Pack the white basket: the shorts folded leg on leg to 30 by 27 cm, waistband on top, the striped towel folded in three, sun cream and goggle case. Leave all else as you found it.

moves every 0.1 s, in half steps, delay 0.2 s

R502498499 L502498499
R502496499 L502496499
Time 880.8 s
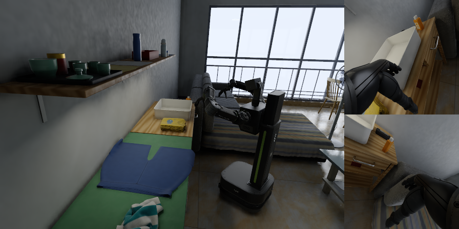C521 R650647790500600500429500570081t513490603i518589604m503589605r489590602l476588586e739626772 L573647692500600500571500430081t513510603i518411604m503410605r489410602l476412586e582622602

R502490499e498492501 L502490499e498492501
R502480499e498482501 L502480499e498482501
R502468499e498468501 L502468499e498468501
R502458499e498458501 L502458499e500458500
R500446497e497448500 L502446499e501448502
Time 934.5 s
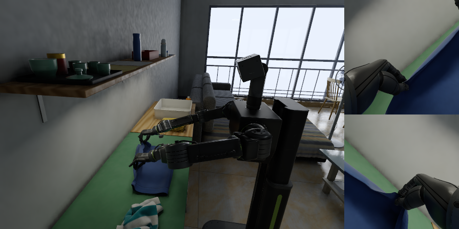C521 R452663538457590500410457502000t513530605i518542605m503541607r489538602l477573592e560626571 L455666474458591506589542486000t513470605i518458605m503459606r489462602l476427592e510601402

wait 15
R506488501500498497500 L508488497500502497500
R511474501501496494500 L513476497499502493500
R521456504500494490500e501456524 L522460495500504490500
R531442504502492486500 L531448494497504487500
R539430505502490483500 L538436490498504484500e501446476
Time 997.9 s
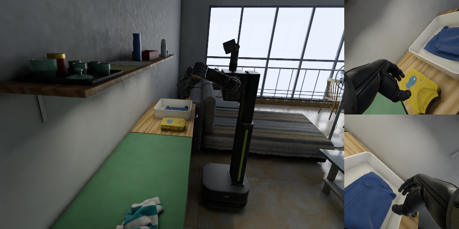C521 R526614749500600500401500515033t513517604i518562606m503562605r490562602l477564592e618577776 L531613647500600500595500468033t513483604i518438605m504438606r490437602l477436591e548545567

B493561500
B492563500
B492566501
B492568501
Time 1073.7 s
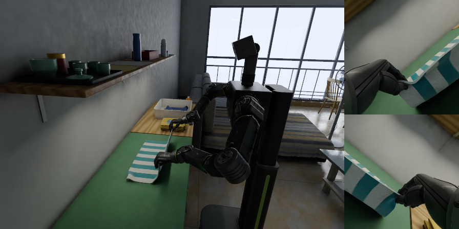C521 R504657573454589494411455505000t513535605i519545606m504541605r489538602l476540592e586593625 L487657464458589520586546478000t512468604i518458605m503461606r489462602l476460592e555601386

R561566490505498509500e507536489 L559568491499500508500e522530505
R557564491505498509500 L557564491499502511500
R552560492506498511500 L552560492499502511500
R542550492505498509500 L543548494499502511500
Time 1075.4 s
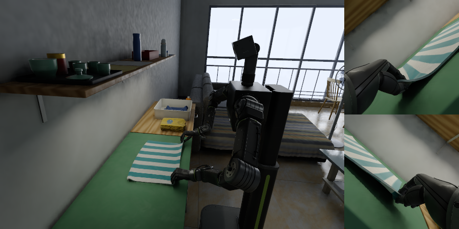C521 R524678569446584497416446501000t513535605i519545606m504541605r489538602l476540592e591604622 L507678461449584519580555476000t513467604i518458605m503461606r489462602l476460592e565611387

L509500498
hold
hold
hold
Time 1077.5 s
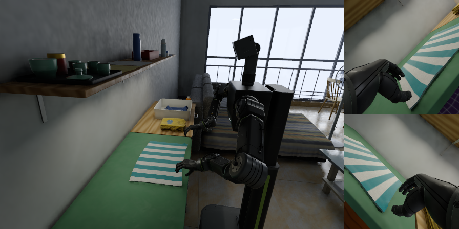C521 R534665570458591496409458493036t513515604i518564605m503564605r489564602l476566592e600593628 L518665466462591518583542464037t513486604i518436605m503436605r489436602l477434592e567602382

R411472514503466485500 L500474630486546483500
R397478515504466486500 L503478640486548483500
R387480518504466486500 L504482647486550486500
R381484517504466489500e406470487 L508486652486550486500e387530615
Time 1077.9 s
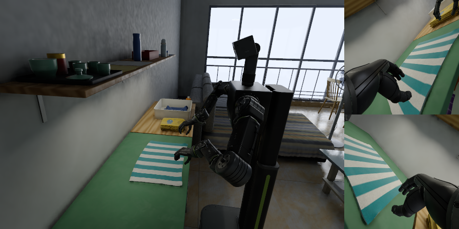C521 R524660571470595492408469476036t513515604i518564605m503564605r489564602l476566592e600586629 L518659484476595518576530443037t513486604i518436605m503436605r489436602l477434592e556605388

R383484516504466489500 L510488652487548487500e388518626
R387486515505468491500 L511492649486546488500
R394488517505470491500 L513494645487544490500
R402494518507474492500 L514498641485542491500
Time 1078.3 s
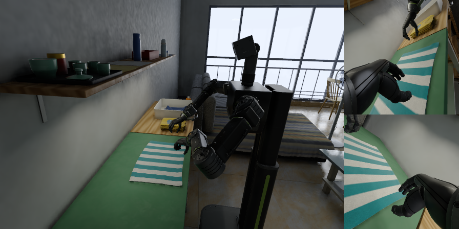C521 R506658574478597489412476459036t513515604i518564605m503564605r489564602l476566592e587582628 L519658507488598516560520423037t513486604i518436605m503436605r489436602l477434592e540611404

R408500516507476492500 L518504639487540493500
R416510513508476494500 L518512636487538493500e445486647
R419518507509476493500 L518522636488536494500e458484650
R423528502508476494500 L517532634488534494500
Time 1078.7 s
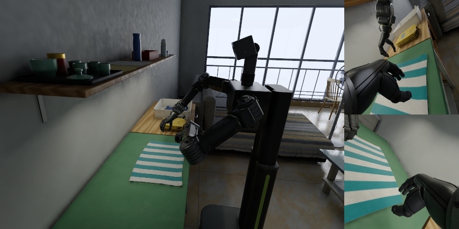C521 R491658576485598488418481445036t513515604i518564605m503564605r489564602l476566592e568571621 L521658529495599509542511410037t513486604i518436605m503436605r489436602l477434592e526611426

R426534500508478494500 L517538632486534496500
R433540496506480495500e431548432 L516540624488530497500e498492604
R441540496506482495500e447560440 L516540614490528497500e512492635
R455536495505486496500e460560450 L516536594492522499500
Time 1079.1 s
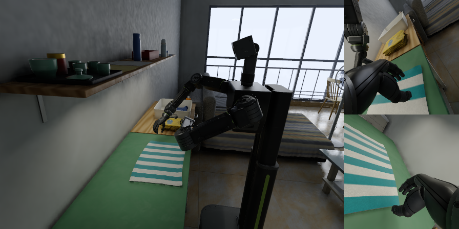C521 R478663577490599490426486435036t513515604i518564605m503564605r489564602l476566592e552569608 L524663550500600502524502403037t513486604i518436605m503436605r489436602l477434592e521608450

R466528496505490496500e471552459 L513530574494516499500e526504589
R482520496e483536472 L507520545e522510554
Le515512526
R498502497501500502500
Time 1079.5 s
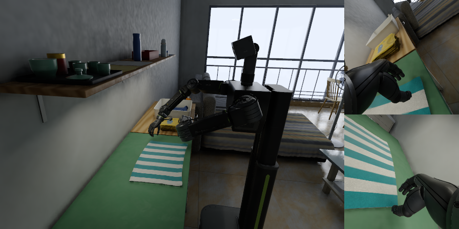C521 R471669577493599492431489429036t513515604i518564605m503564605r489564602l476566592e544577600 L526668565501600497511497401037t513486604i518436605m503436605r489436602l477434592e523607469

hold
R502498499
hold
hold
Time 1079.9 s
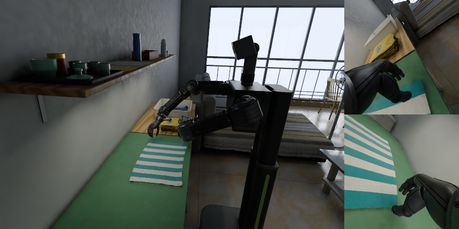C521 R470670577493599492431489428036t513515604i518564605m503564605r489564602l476566592e543580599 L526670567501600497511497401037t513486604i518436605m503436605r489436602l477434592e524609472

hold
L502498496
R503496495
L502498496
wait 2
R502504496 L503506498
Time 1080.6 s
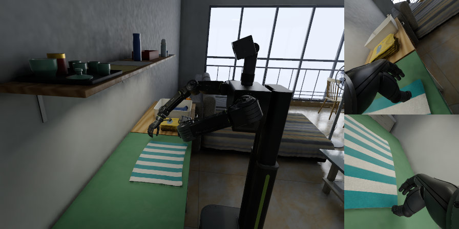C521 R470670577493599492431489428036t513515604i518564605m503564605r489564602l476566592e544580599 L526670566501600497511497401037t513486604i518436605m503436605r489436602l477434592e524609471

R502512496 L504514499e511518501
R501526494e498536491 L507526499e521534504
R499538496e501550489 L510538500e531548504
R498546494e502560486 L511546501e538552506
R498548494e501562482 L511548501e535546508
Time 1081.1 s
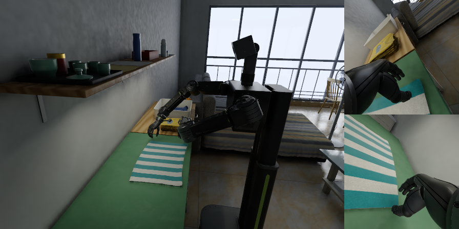C521 R470671576493599492431489428036t513515604i518564605m503564605r489564602l476566592e543581598 L526671567501600497511497401037t513486604i518436605m503436605r489436602l477434592e526611471

R501540494e502554483 L510540503
R502530496e502542486 L508532501
R502518496e501528489
hold
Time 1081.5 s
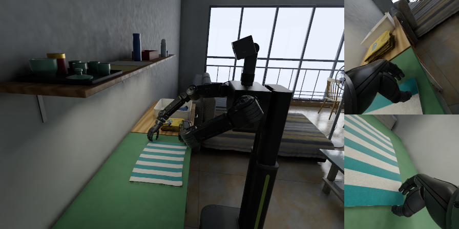C521 R470679576493599492431489428036t513515604i518564605m503564605r489564602l476566592e544590596 L528678567501600497511497401037t513486604i518436605m503436605r489436602l477434592e531618472

hold
Lt501499501
hold
R502502499 Lt502499501
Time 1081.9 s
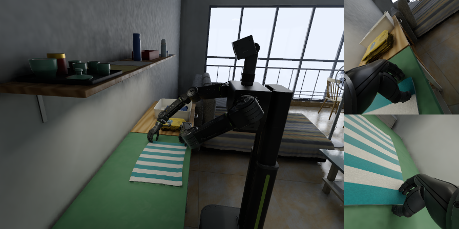C521 R470680576493599492431489428037t512514604i518564605m503564605r489564602l476566592e544592596 L528681567501600497511497401037t511486604i518436605m503436605r489436602l477434592e532619473

Rt500503500i500497500m500497500r500497500l500497500 Lt502497500i500503500m500503500r500503500l500502500
R500502497t500505500i500495500m500495500r500495500l500495500 L502502496t501494500i500505500m500505500r500505500l500504500
R498502494i500495500m500495500r500495500l500495500 L502502493500500500500i500505500l500504500
R497502492i500495500m500495500r500494500l500495500 L503502490i500506500m500505500r500505500l500504500
R495502491i500495500m500495500r500494500l500495500e501514494 L503504490t501494500i500506500m500505500r500505500l500505500
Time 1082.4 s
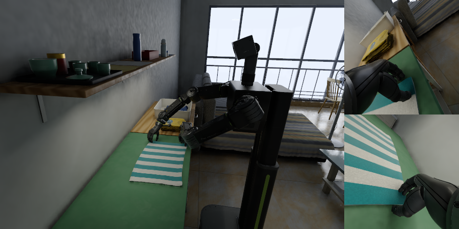C521 R469680576493599493431490428034t513515604i518561605m503562605r489561602l476563592e544592595 L528680567501600497511497401034t511485605i518439605m503439605r489438602l477436592e532619473

R495502491t500506500i500495500m500495500r500494500l500495500 L501504489t502494500i500506500m500505500r500505500
R495502491i500495500m500494500r500494500l501495500 Lt501494500i500506500m500505500r500505500l500505500
R495502491t500507500i500495500m500494500r500494500l501494500 L501502489t502493500i500506500m500505500r500505500l500505500
R495502491t500508500i500494500m500494500r500494500l500495500 Lt501493500i500506500m500505500r500505500l500505500
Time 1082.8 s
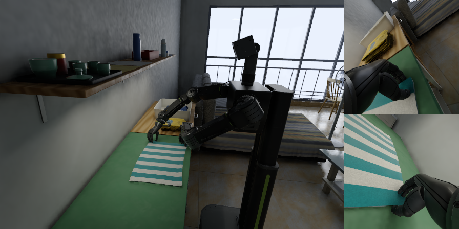C521 R469680575493599493431490428029t513514605i518555605m503556606r489554602l476557592e544593595 L529680566500600497511497401024t511481605i518446606m503445605r489444602l477441592e531619472

R495502491t500509500i500494500m500494500r500494500l500495500 L501504489t501492500i500507500m500505500r500505500l500506500
R495502491t500510499i500494499m500494499r501494500l500495500e501514494 L501504489t501492499i500507499m500506499r500505500l500506500
R495502491t500512499i500494500m500493499r501494500l500495500e501516494 L501504489t501491499i500507499m500505500r500505500l500506500
R495502491t500511499i500494500m500494499r500494500l500495500 L501504489t501491499i500506499m500505500r500506500l500506500
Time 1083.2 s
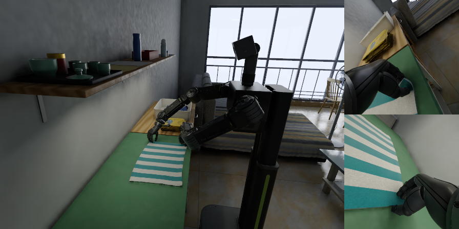C521 R468680574493599493431490428023t512514605i518550606m503550606r489548603l477551592e543594594 L529680565500600497511497401014t511477605i518451606m503449605r489449602l477447592e531619470

R497502492t500509499i500495499m500495500r500495499l500495500 L503504490t501497499i500505499m500505500r500506500l500506500
R497500492t500509499i500494498m500495500l500494500 L503504490i500504499m500506500r501506499l500506500
Rt500505499i500498499 Lm500506499r501506499l501505500
Rt502523493i499490496m501495497 Lt502489497i499505498m500503498
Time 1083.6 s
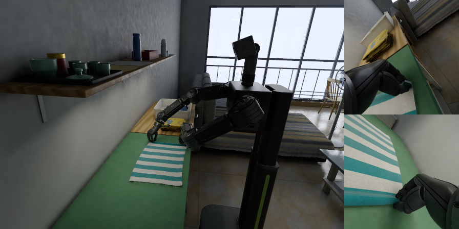C521 R467680573493599492431490428008t512522605i518542605m503543605r489540603l477545592e543595594 L529680564500600497511497401003t512472605i518458606m503455606r489455603l476455592e531620469

R499502496t505539482i497482490m501491494 Lt504471488i498514493m501507495
Rt507548471i495477485m501489492 Lt507458476i497522488m501511493
Ri494478486 Lt508456471i497525485m501513492r500503499
Ri495476485
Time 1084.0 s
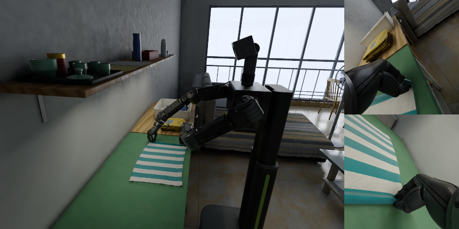C521 R466680573493599492431489428001t514525605i520538604m504538604r490538602l476540592e543595593 L529680564500600497511497401001t512471605i518459605m503456606r489459603l477460592e531620468

Rm500490494
Lt508457471m499514492
Rt507545471m501490495
hold
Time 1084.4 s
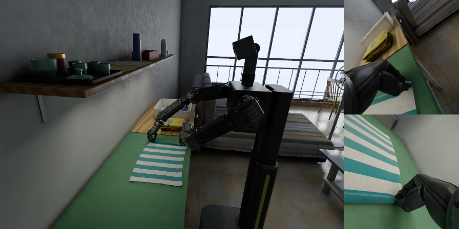C521 R467680573493599492431489428000t513527605i518540605m504537603r490538602l477540592e543595593 L529680563500600497511497401000t512469604i518460605m505456606r489459603l477460592e531620468

Lt508457471m501515492
Rm501490494
R500500497t507546470 L501502494
R501494494 L501496492500500500500
R500486487503498500500 L500486484i496525484r502508496
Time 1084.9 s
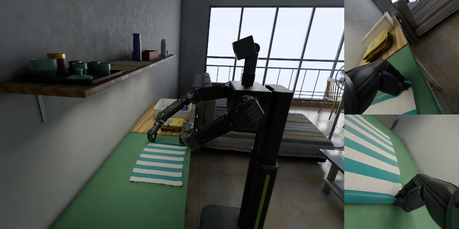C521 R467680573493599492431489428000t513527605i518540605m503537604r490538602l477540592e543595593 L529680563500600497511497401000t512469604i518460605m503455606r489460603l477460592e531620468

R498472478m501489494 L499472476t508457470
R495458468503498500500 L498460468503500500500i496526484
R493444459504498502500 L497448461
R504500499500500500500 L503496498500500500500
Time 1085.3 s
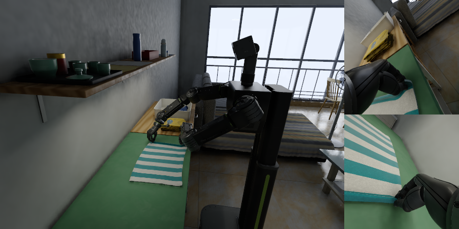C521 R466679571493600493431490428000t513527605i518540605m504537604r490538602l477540592e543593594 L528679562500600497511497401000t512468604i518459605m504455606r488462602l477460592e530619466

L502496499m501517490
hold
hold
hold
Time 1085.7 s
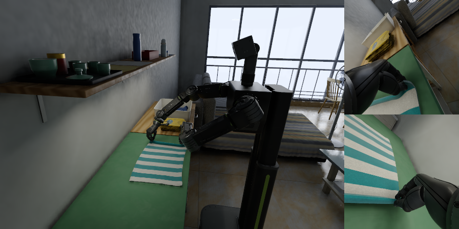C521 R466676569493600494432491428000t513526605i518540605m504536604r490538602l477540592e542590594 L528677561500600497510497401000t511467604i518460605m503454607r488463602l477460592e529619465

hold
hold
hold
R499490496 L503492495
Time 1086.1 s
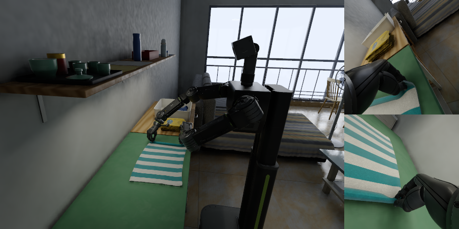C521 R466678570493600493431490428000t513526605i518540605m504536604r490538602l477540592e543592594 L528677561500600497510497401000t510467604i518461605m502454607r489463601l477460592e529619465

R498482491501500502500 L501484489
R498468484 L499472483
R495460478504498502500 L499464476
R495452471 L498456471502498499500
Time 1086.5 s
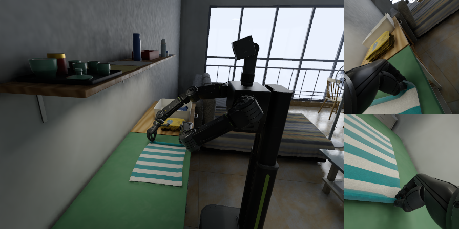C521 R466677570493600493432490428000t513526605i518540605m504536604r490538602l477540592e543591594 L528676560500600497510497401000t510467604i518461605m502454607r489463601l477460592e529619465

R493448465504498502500 L497452464
R492446461 L496450460
R491446456504498502500e487458490 L495450455503500500500
R491448453506498501500 L496450452
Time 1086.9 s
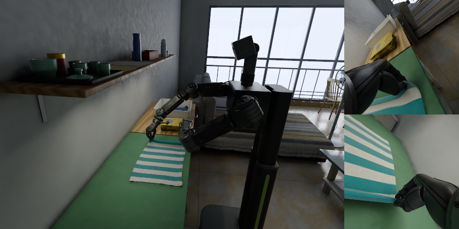C521 R465670566493600495432491427000t513526605i518540605m504536604r490538602l477540592e542585595 L527670556500600498511498401000t510467604i518461605m502454607r488463602l477460592e526617460

R492450451507498502500 L497450451
R490452449507498502500 L495452448502500499500
R489454447507500502500 L494456447
R490458445507500502500 L492460445502500499500
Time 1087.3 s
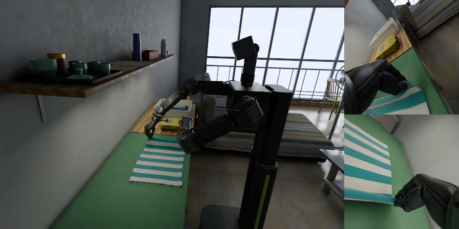C521 R464663559492600497433493426000t513526605i518540605m504536604r490538602l477540592e540578593 L526663549500600499511499401000t510467604i518461605m502454607r488463602l477460592e524614453

R490462445507500502500 L494464444
R490466442507500502500 L494468441
R490468439507500502500 L495472438e496474440
R491474436507500502500 L493478437
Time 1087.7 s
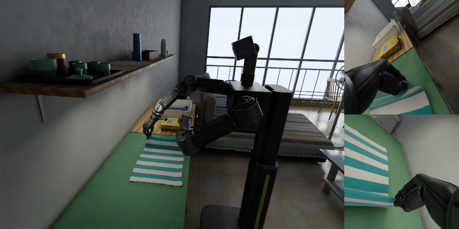C521 R462657551491600501433495426000t513526605i518540605m504536604r490538602l477540592e537570588 L524657541500600500510500401000t510467604i518461605m502454607r488463602l477460592e522611444

R489482437507500502500 L493484437
R490496439505500503500e481498446 L495496438
R490508442505500503500e484510451 L493508439502500499500
R491520443505502503500e483522450 L494522441503498500500
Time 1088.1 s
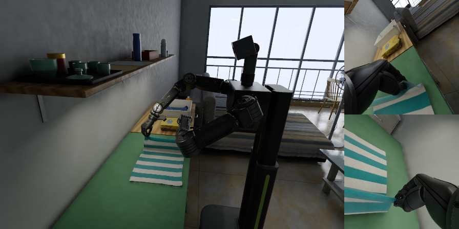C521 R460654541491599504433497426000t513526605i518540605m504536604r490538602l477540592e534565580 L523654532500600500510500401000t510467604i518461605m502454607r488463602l477460592e522608435

R491530443505502503500e485530448 L494532444506500501500
R491536446505504503500e484536444 L495540445
R491540446505502503500e488540446 L495542445506500501500
R492540451505502503500e489544447 L496542447e522502463
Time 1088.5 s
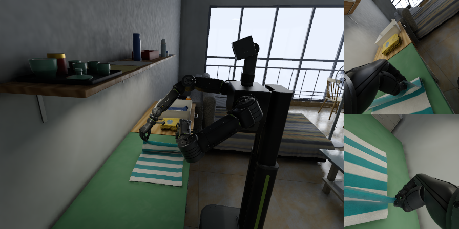C521 R459657532490599507433498426000t513526605i518540605m504536604r490538602l477540592e531567573 L521657523499600502511502401000t510467604i518461605m502454607r488463602l477460592e524608426

R492540451e492548448 L496542450506498501500e527504453
R493540452504502505500e496548452 L496544450
R491542453 L494544451506498501500
R493542455502502503500 L496546452506500501500
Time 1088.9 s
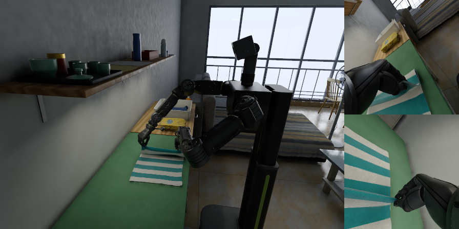C521 R457664524489599509432499427000t513526605i518540605m504536604r490538602l477540592e529572564 L519664515499600505511505401000t510467604i518461605m502454607r488463602l477460592e528608418

R493544455502502503500 L497546454507500499500
R493542459504502502500e508564455 L497546457
R494540464e512568463 L497544461506500501500
R496532472 L498536468
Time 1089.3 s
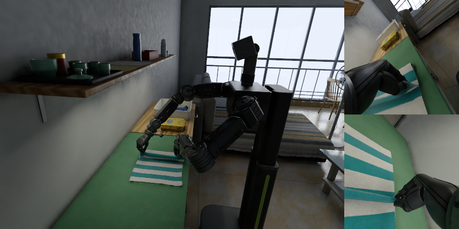C521 R456671517488599511431500427000t513526605i518540605m504536604r490538602l477540592e529580557 L518671508499600508510508401000t510467604i518461605m502454607r488463602l477460592e532609412

R498526481 L500528477503500500500
R498516491 L502518486
hold
hold
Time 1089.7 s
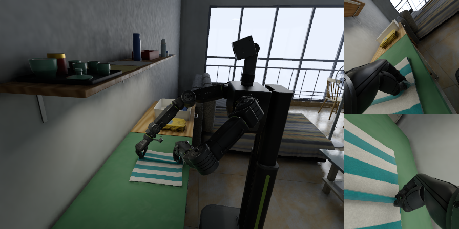C521 R455676513488599512431501428000t513526605i518540605m504536604r490538602l477540592e530589552 L517676503499599510510510401000t510467604i518461605m502454607r488463602l477460592e535609408

hold
hold
R502496503501500502500
Re502508506
R501496502e504516512
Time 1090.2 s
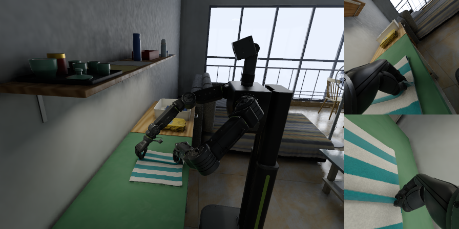C521 R455677512488599512431500428000t513526605i518540605m504536604r490538602l477540592e531591551 L517677503499599510510510401000t510467604i518461605m502454607r488462602l477460592e535609408

Re508526519
Re509532521
Re510534523
Re513536523
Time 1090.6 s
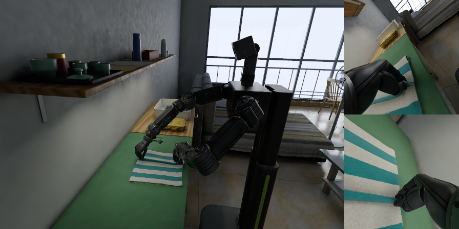C521 R455677512488598512431501428000t513526605i518540605m504536604r490538602l477540592e531592552 L517677503499599510510510401000t510467604i518461605m502454607r488462602l477460592e535609408

Re515538522
Re515542516
Re517544512
R502496503t506546471i496476485m501491494e519544508 Lt509459472i496523485m503517491r502504498
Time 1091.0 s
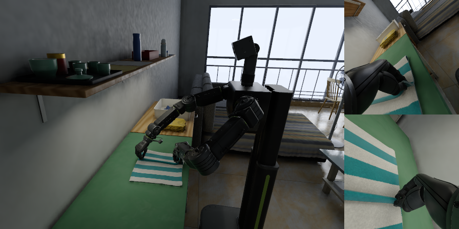C521 R455677512488598513431501428000t513526605i518540605m504536604r490538602l477540592e532597555 L517677503499599510510510401000t510467604i518461604m502454607r488462602l477460592e535609408

R501496502500500503500t504534483i498488493m500500498r499507502l498506501e515536503 L505498496t507472484i498512493m502508494r501497500l498494501
R502496496t500509496i500510501m499518502r499516502l498518501e513526497 L503498490t504498497i500491500m501492498r499484502l497483501
R501496492498500504500t499490499i500521501m500526501r500523501l500523500e505514493 L502498486t503517501i500480502m501486499r499476501l499476500
R503496488498500504500t499485500i499520500m500524501r500516499e503508490 L502498486t503520501i500477501m501485499r501478499l501483499
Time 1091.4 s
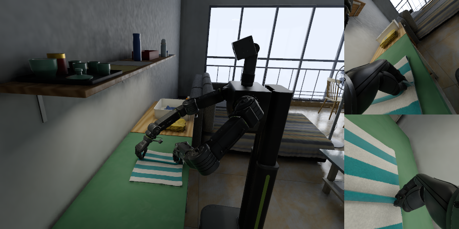C521 R455677512488598512431501428000t513527605i518541605m504538604r489542603l475543592e535603557 L517677502499599510510510401000t510467604i518460605m502452607r489460602l476457593e535609408

R502496486498500504500t499482501i499519499m501515500r501508498l501508499 L502498486t502520501i499480499m501488499r502486498
R502496486t500492500i500508499m500505500r500505499l501504499 L500498487t500508500i499492499m500494499r502494499l502495499
R503498488498500504500t500498500i500502500 L499498486i500498500m500499500r501499500
R503496488t500501500r500503500 L499498486t500499500
